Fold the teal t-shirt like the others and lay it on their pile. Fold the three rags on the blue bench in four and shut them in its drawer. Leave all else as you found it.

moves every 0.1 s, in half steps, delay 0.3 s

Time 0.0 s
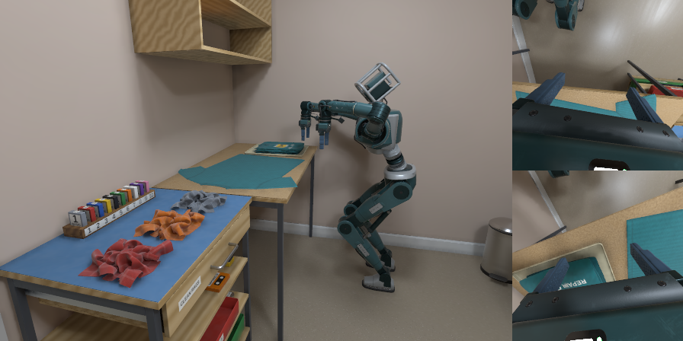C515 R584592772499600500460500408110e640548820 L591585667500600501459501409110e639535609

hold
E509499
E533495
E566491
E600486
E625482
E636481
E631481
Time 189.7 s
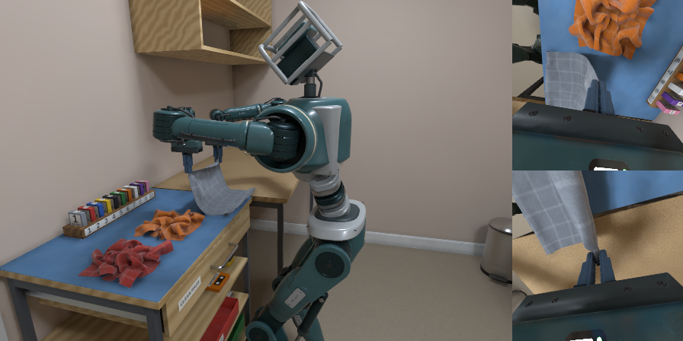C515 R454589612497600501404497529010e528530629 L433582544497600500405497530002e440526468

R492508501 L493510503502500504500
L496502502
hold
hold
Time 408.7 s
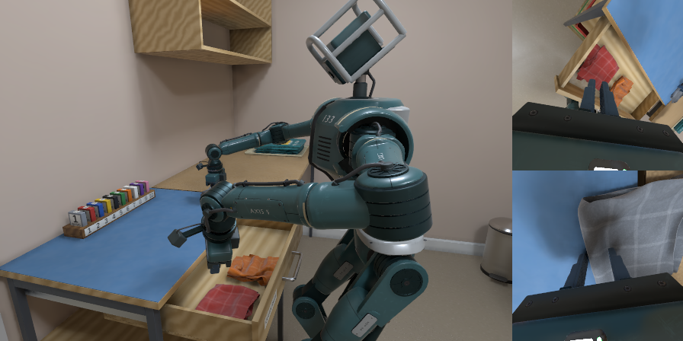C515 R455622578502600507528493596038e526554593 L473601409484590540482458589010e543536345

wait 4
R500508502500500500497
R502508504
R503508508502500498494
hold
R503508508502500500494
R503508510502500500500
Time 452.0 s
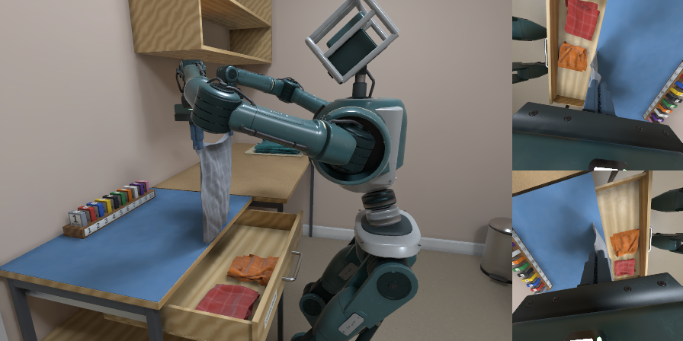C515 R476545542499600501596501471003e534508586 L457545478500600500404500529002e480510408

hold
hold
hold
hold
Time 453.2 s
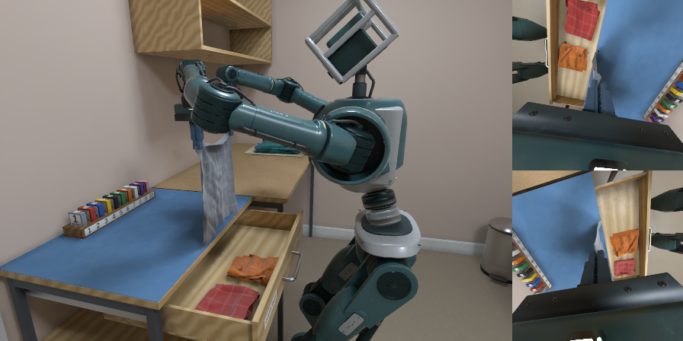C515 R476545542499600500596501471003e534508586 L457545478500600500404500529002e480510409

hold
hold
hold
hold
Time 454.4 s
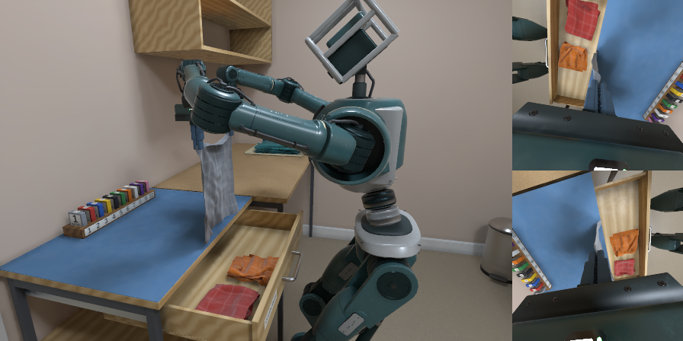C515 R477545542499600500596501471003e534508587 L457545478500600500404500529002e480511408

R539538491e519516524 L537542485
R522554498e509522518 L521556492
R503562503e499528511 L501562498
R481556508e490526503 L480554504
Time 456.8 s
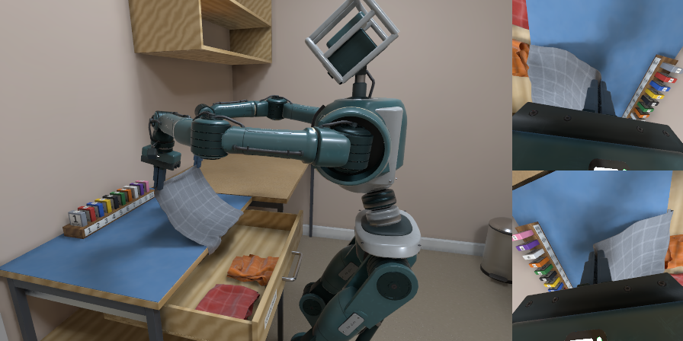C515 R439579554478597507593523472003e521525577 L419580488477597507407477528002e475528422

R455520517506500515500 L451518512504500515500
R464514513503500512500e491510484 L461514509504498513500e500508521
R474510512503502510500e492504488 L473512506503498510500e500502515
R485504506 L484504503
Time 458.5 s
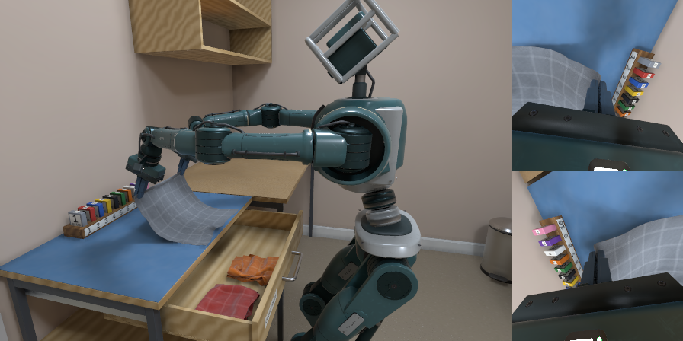C515 R421587559461592511588540474003e516532570 L402587494461591512413459527002e475533432

R541508490501502504500 L541506484501498504500
R550510487501502504500 L551510483501498504500
R556512486501502504500 L557512481501500504500
R561512487e533488541 L559512481
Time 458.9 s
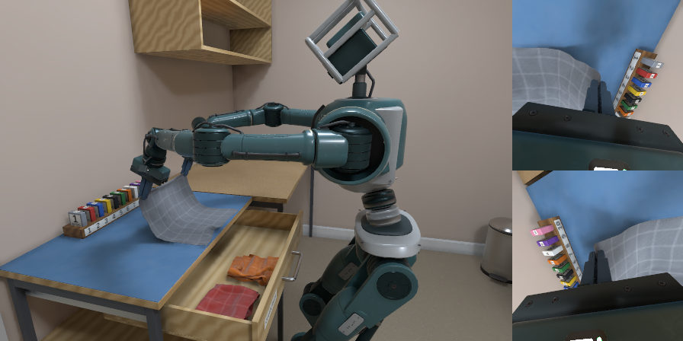C515 R426588558460591512587542474003e518531574 L406588492460591512413458527002e475533427

R560512485501500502500e531484535 L559512481501500502500
R558510485e527490530 L559512481
R558514485 L559514481e507494460
R556516486 L555514482
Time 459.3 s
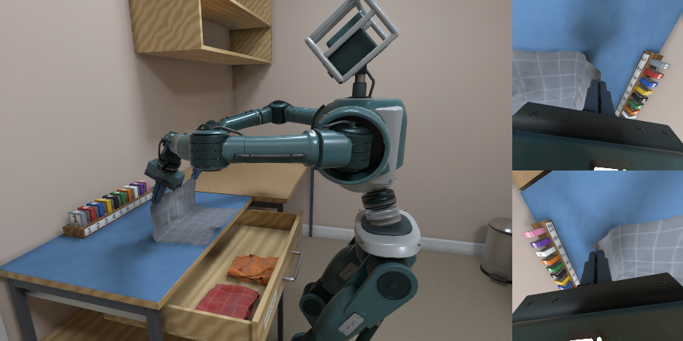C515 R438590555457590513586544474003e525529583 L418591489458590513414456526002e475533416

R557520488 L554518484
R555528488 L554528484
R551532489 L552532485
R549536488 L549536484
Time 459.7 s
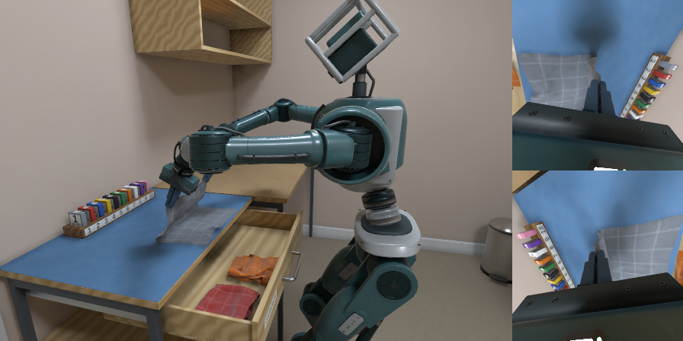C515 R449593551457589512586545474003e530528589 L429594486457589514415455526002e476532408

R549540488501500498500 L547540484499498498500
R549544488501500496500 L546542485499498496500
R547544490 L546544487
R545544491499502496500 L544544487497500497500e502514493
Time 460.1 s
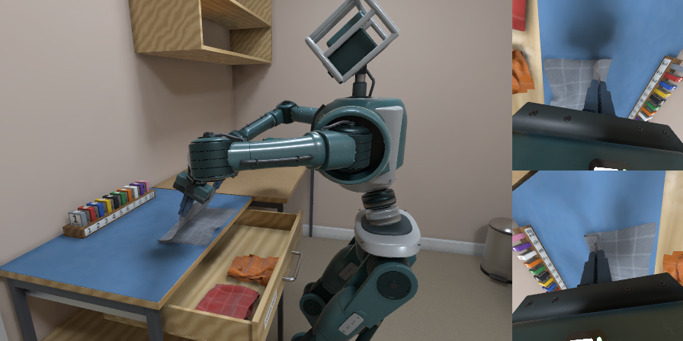C515 R459600549457589512586545474003e534530593 L440601483457589513415455526002e477535403

R541546490498502494500e505516503 L540546488496500495500e501516498
R529548494498502494500e500516500 L526546490498500494500e501516502
R516544497498500494500 L515544494498498494500
R508538500498500494500 L507538496498498494500
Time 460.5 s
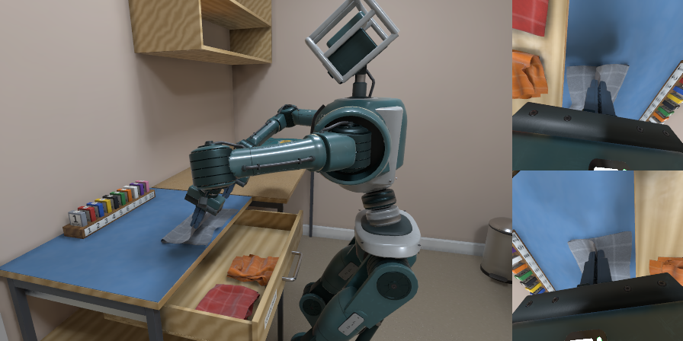C515 R469609546459591512587542474003e536535594 L449610481459590512413457526002e478539401

R504528501498500494500 L503528497498500494500
R502516501 L501516498
hold
hold
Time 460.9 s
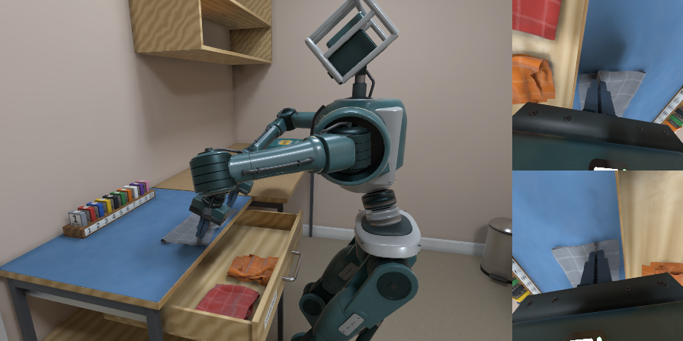C515 R472618546463592511588538473003e535538594 L452618480463592511412461526002e478542402

hold
R504500499502500499510 L501500498498498501510
R506502498502502499516 L501502498498498501516
R509502495 L506504500
R517502493500500500509 L514504498499500498506
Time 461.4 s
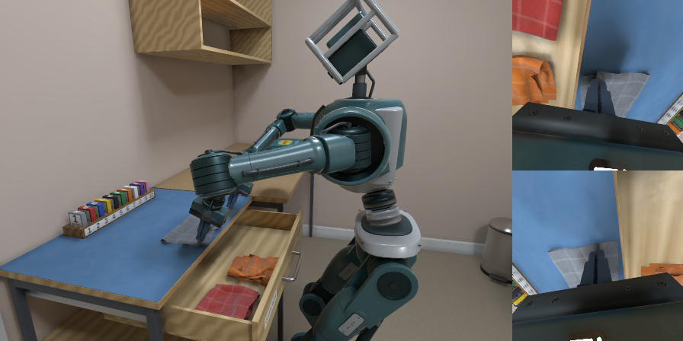C515 R472619546464593510589538473003e535539594 L452620480464593511411462527002e478543402

R535500490 L533500491
R550496485499498498503 L546494485500502500500
R540486488502490493500 L540484488495512497500
R522474496503482489503 L521476492490524493505
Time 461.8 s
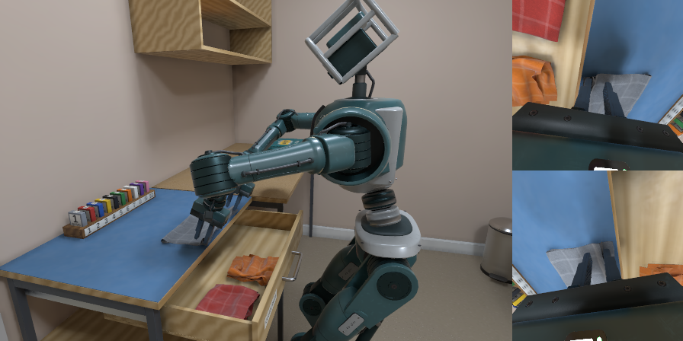C515 R473620545464593511589538473022e535539594 L453620479464593510411462526022e478544402

R509464504504478486500 L507466496487530491500
R507458508504476484500 L503462497487532491500
R504460513504472486500e510460507 L502468499487532491500
R501466518503470489503 L496476501490532493504
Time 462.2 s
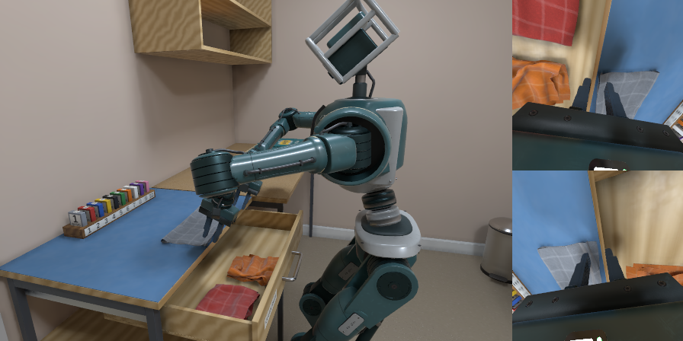C515 R482617543467594510592534480028e538538596 L461617477467594510413466535027e479542399

R501470527504470491500 L492482502494534493500
R501470533506468492500 L488484503494534493500
R501470539506468492500 L485484504494534493500
R500472544504468491503 L481484508494534493504
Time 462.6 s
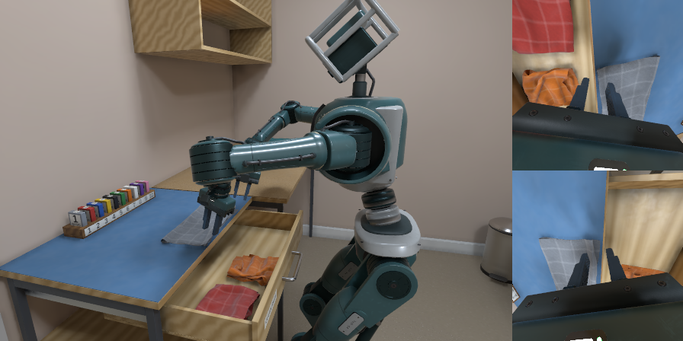C515 R483609546475596507597526500031e540530597 L461611476475596508422475557031e478536399

R499474548504468491500 L479488508496534493500
R500474550504468493500 L477490507494534493500
R501476552506468492500 L476492505494534495500
R501478552506468492503 L477492507494536495503
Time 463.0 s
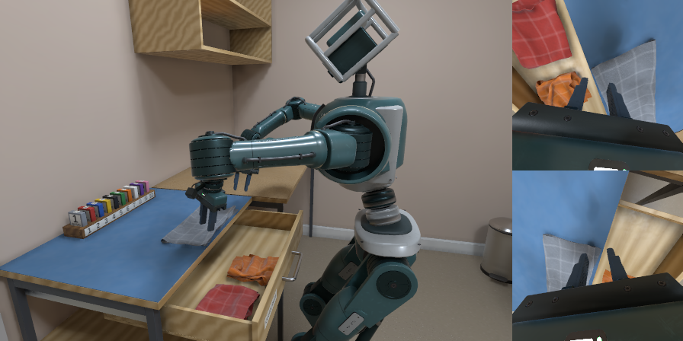C515 R483603552479597506596520520034e546527601 L458608477481598509435481574035e478533400

R500480550504468493500 L479496506494534495500e495492520
R499484548504466493500e519494507 L479498506494534495500
R501484546502466491500e514490504 L479500506496532495500
R501484546502466493503 L481502506497530497500
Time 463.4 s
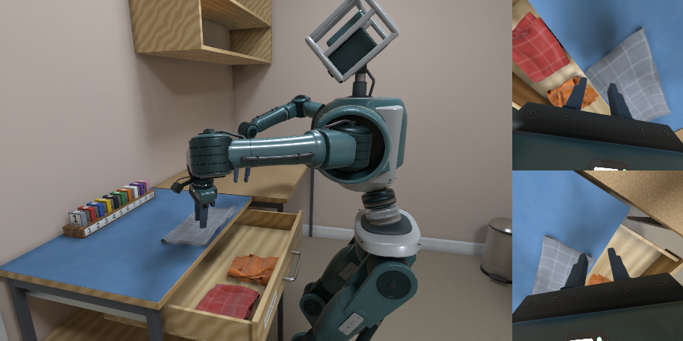C515 R483597564484599505588512545037e551525603 L453605479489599508458488590038e477533402

R503488545500466494500 L483506505498530499500
R501486546500464494500 L481504508498532499503
R499488548502464491500 L479508506498530499500
R499490548502464491503 L479510506498530499503
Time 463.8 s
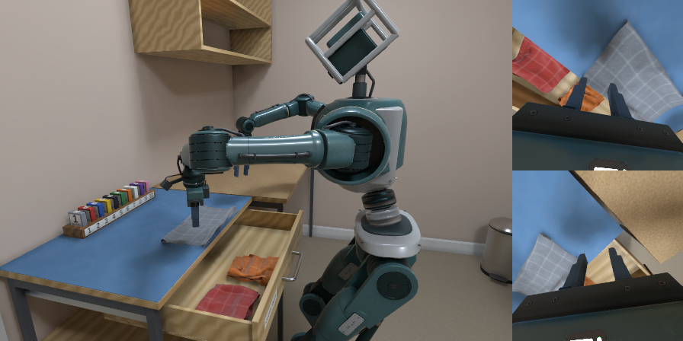C515 R483594574488599503576507565040e555524605 L449606480494600507480492598038e476532407

R501490548500466494500 L479512508498530499500
R503490547500466494500 L481514508498530499500
R500494544500468494500 L481514506498528499500
R499496540500472494500 L483514505498524499500
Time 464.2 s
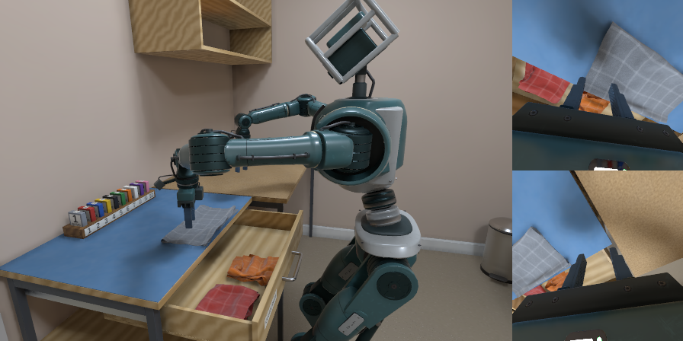C515 R483591584494600501556503583043e557525606 L445607481497600506502494600042e476534410

R501496531501478496500 L487512504498520499500
R502498522501484498500e498494499 L490510503500514500500
R501500512 L494504502500506500500
R499498504500496500500 L498502501500502500500
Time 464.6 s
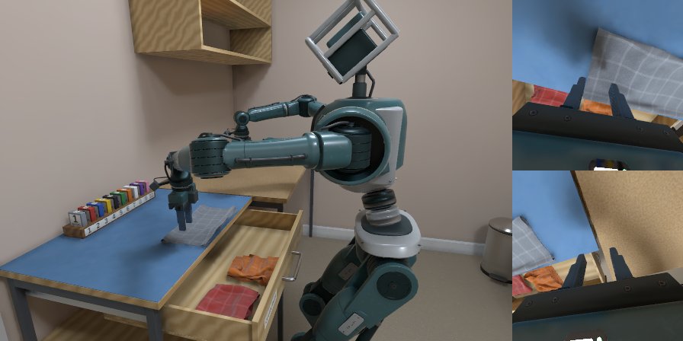C515 R483590593498600500536501593043e558525606 L441610483500600504522496597042e475537415

hold
hold
L500506500
L500514500
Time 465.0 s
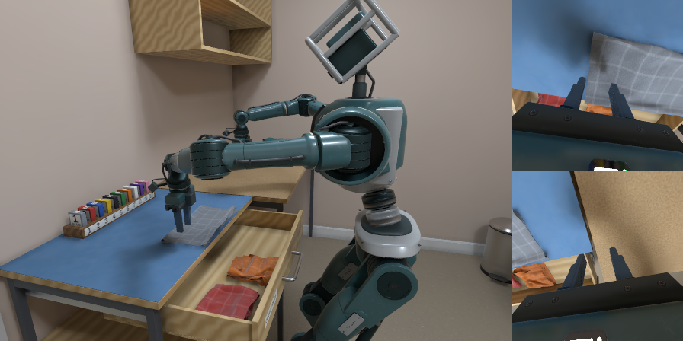C515 R483589596499600500529500596043e558525606 L440611483500600504529496596042e475538416

L500524500
L500530500
L500534500
L500532500
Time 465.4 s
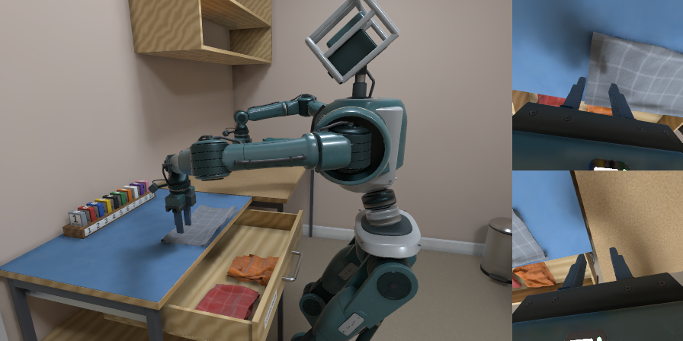C515 R483589596499600500529501596043e558525606 L440613483500600504529496596042e475539417

L500526500
L500518500e498502509
L500510500
L500502500500500500500
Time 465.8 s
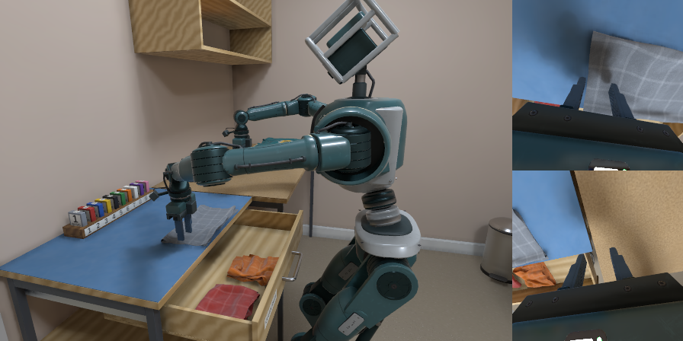C515 R483589596499600500529500596043e558525606 L440618483501600504529496596042e475542418

hold
hold
hold
L500504500
L500508500
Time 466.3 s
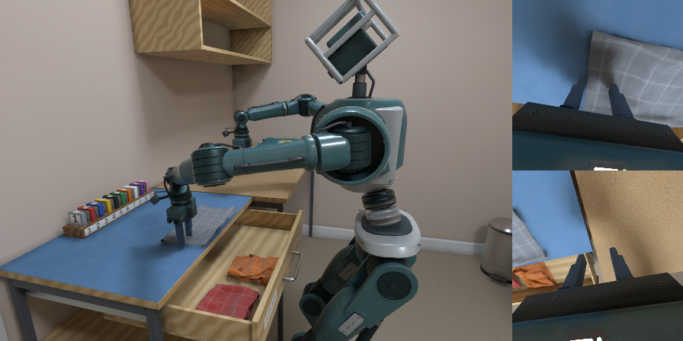C515 R483589596499600500529500596043e558525606 L440622483501600503529496596042e475543418

L500508500
L500508500
L500508500
L500508500
L498508501
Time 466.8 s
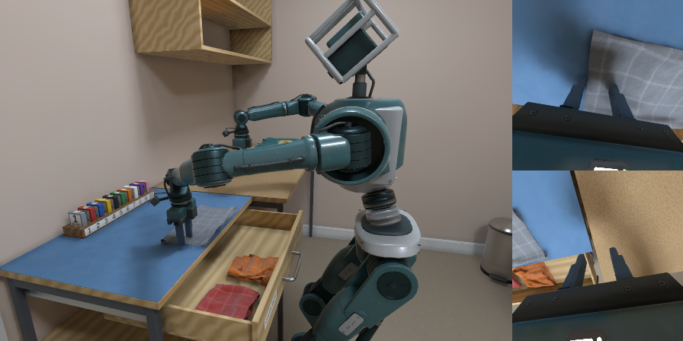C515 R483589596499600500529500596043e558525606 L440623483501600503529496596042e475543419

hold
L498508501
hold
hold
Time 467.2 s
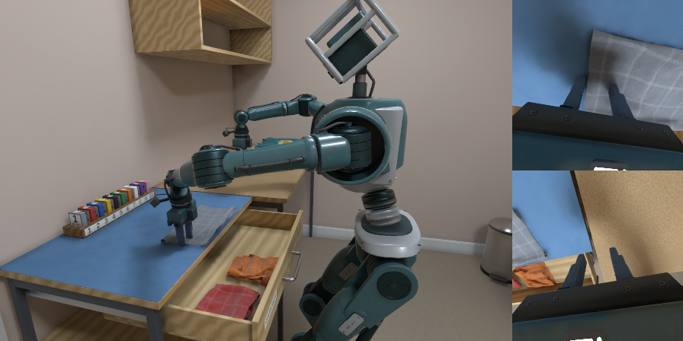C515 R483589596499600500529500596043e558525606 L440624483501600503529497596042e475544419

L498508501500500500500
L498508501498500501500
hold
hold
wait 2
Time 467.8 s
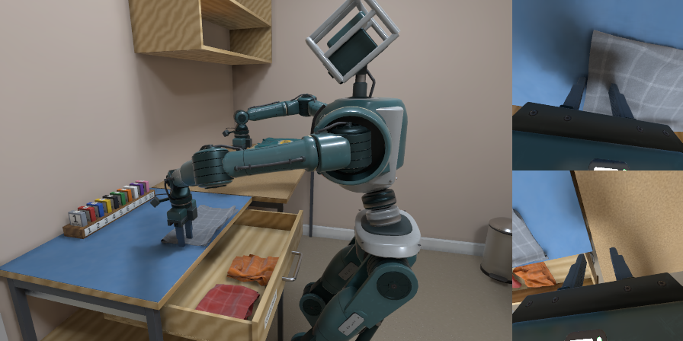C515 R483589596499600500529500596043e558525606 L440624483500600502528498596042e475544420

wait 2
L500506500500500500497
L501508502
L501508502500500500495
L501508504
L501508502500500500495
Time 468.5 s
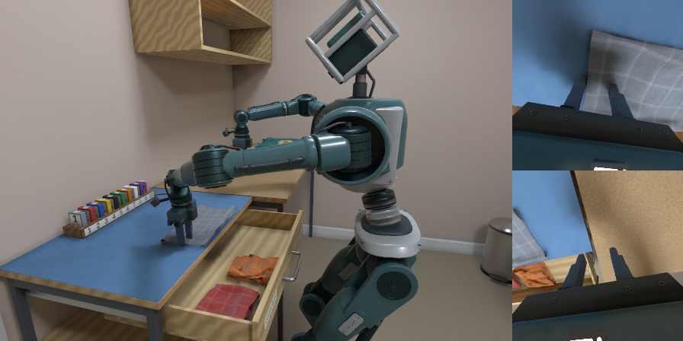C515 R483589596499600500529500596043e558525606 L440624483500600503529497596039e475544420

L501508504
L501508502502500499495
L501508504
L501508502501500498494
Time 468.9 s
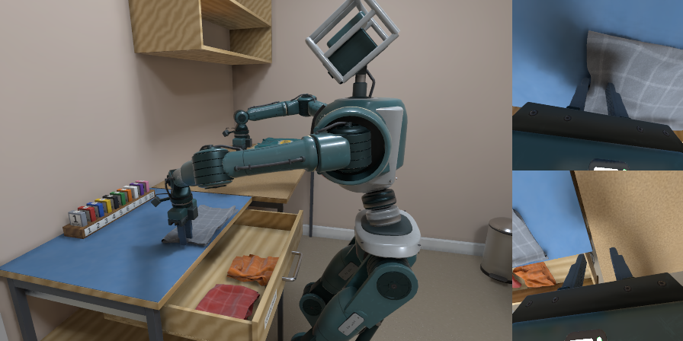C515 R483589596499600500529500596043e558525606 L440624485500600503529497596030e475544420

L501510504
L501510502502498499496
L501508504504498499500
L501508504504500499495
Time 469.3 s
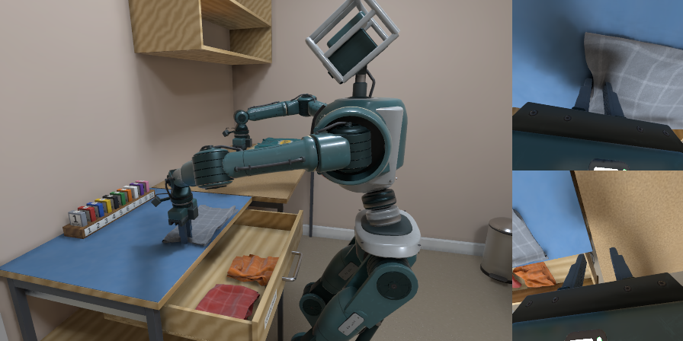C515 R483589596499600500529500596043e558525606 L440624485501600505529495595019e475545420

hold
L501510504500500500497
L502510506
hold
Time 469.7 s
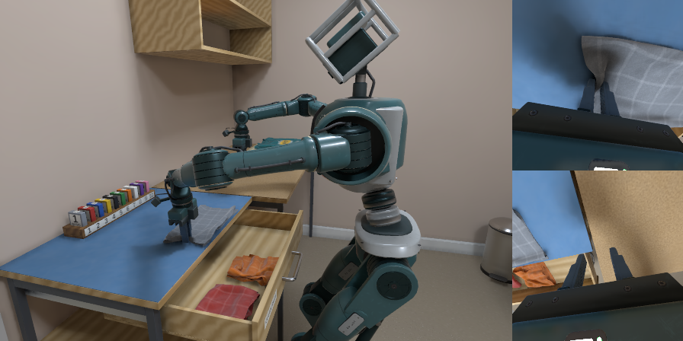C515 R483589596499600500529500596043e558525606 L440624486502600507529493595010e475545420

L504508505
hold
hold
hold
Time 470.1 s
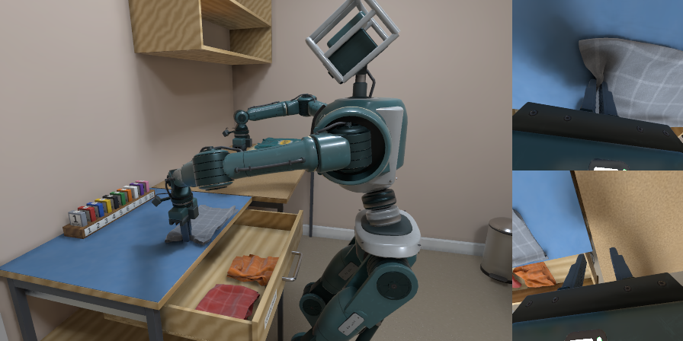C515 R483589596499600500529500596043e558525606 L441624487501600507529493595007e475545420

hold
L503506503
L503504503
L501502504
L501500504
hold
L502498501
hold
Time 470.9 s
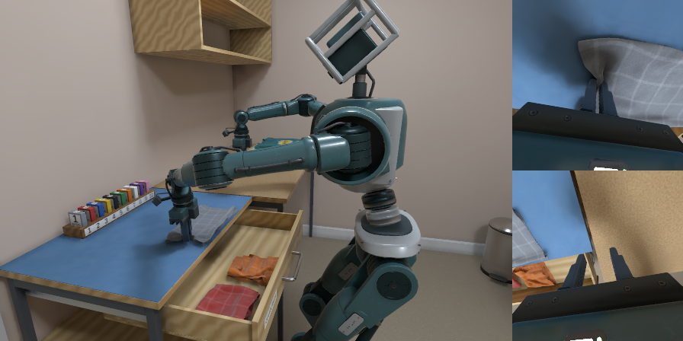C515 R483589596499600500529500596043e558525606 L441624487501600507529493596007e475545420

hold
hold
L498490501
L501480502498500501500
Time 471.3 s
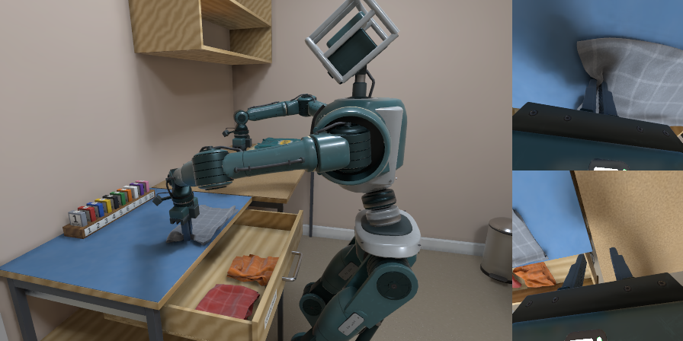C515 R483589596499600500529500596043e558525606 L441623488502600507529493595006e475545421

L501468504
L502458508498500499500
L501452512496500499500
L505450517494500502500
L507450523494500502500
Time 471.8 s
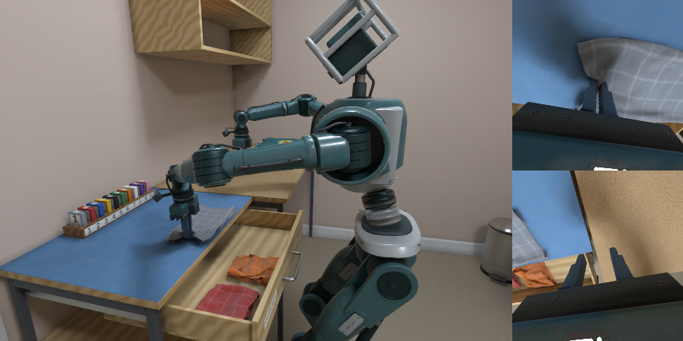C515 R483589596499600500529500596043e558525606 L441620488501600506529494596006e475543420

L508452529494500502500
L510458535492500502500e499472540
L512464540490500503500e503474547
L512470540490500503500e504482551
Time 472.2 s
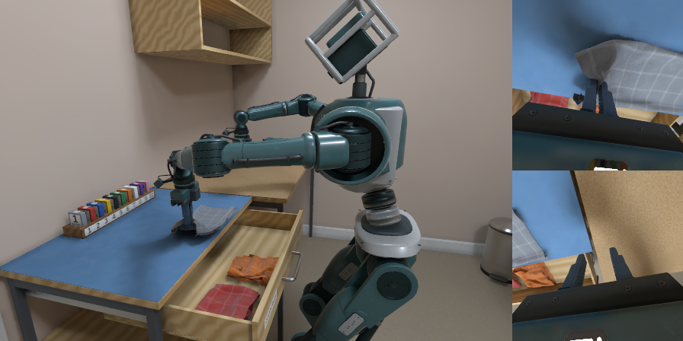C515 R483589596499600500529500596043e558525606 L442611491501600503529496596006e474538423

R500502500 L511476538492500502500e506484548
L509484531494500502500
L507490523494500502500
L503496512
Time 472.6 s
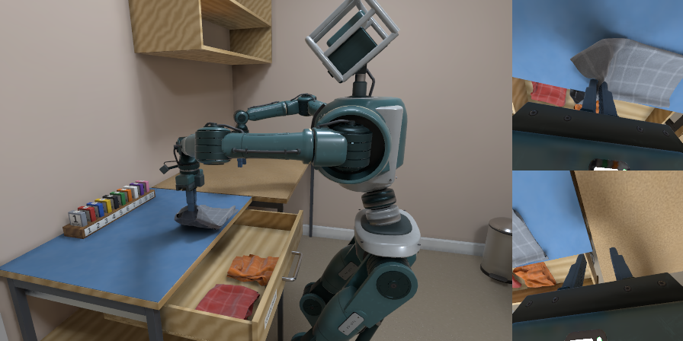C515 R483589596499600500529500596043e558524606 L444601499499600497529503596006e475533433

hold
hold
hold
hold
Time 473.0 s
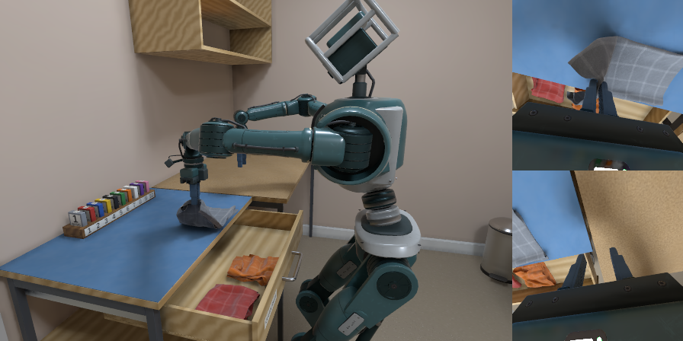C515 R483589596499600500529500596043e558525606 L446599505498600493529507596006e476532439

B500498500
B500493500
B500485500
B500477500
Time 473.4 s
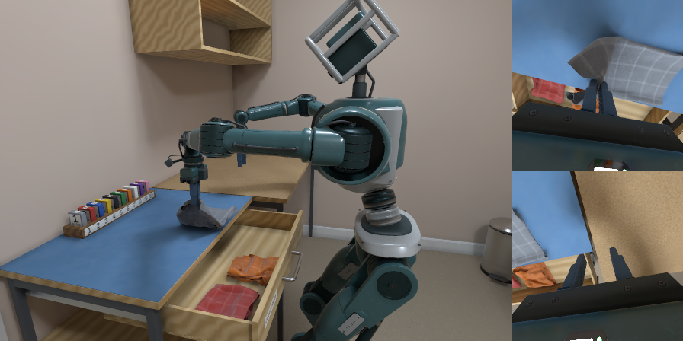C515 R483589596499600500529500596043e558525606 L446599504498600493528507596006e476532439

B500471500
B499468500
B499468500
B500471500
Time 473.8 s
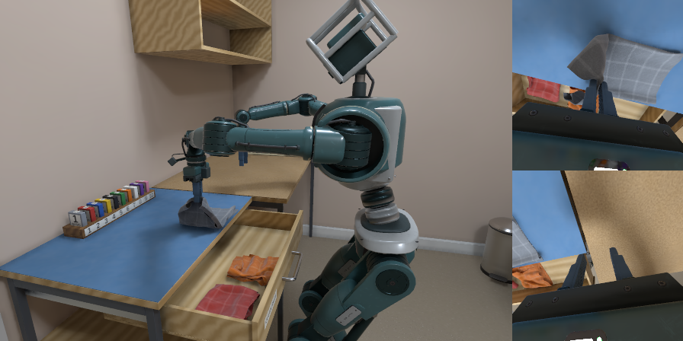C515 R485589603499600500529500596043e559525611 L448599511498600493528507596006e478532444

B500476500
B500483500
B500491500
hold
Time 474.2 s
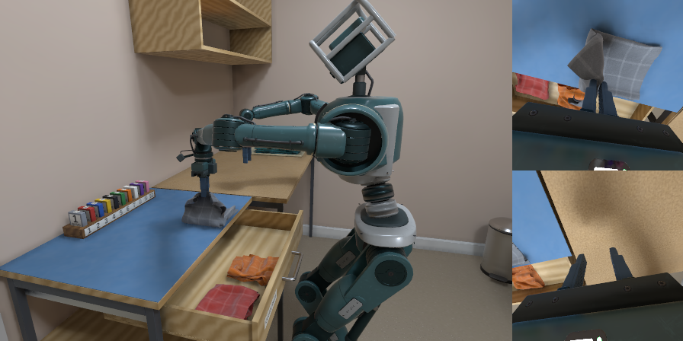C515 R489589616499600500529501596043e563525624 L452599524498600493528507596006e482532457

hold
hold
hold
hold
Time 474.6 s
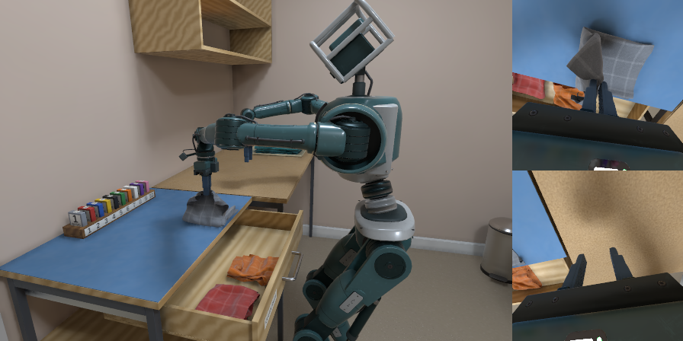C515 R490589619499600500529501596043e564525628 L453599527498600493528507596006e483532462

hold
hold
hold
L501500502
